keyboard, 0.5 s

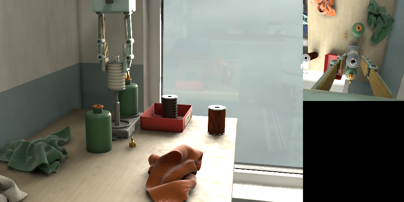R -116 198 1304, 0 100 -1, -97 1 23, 57. Base. Camera 436, 0 24 97, 100 0 0

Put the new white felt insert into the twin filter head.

> f75 w1 x5
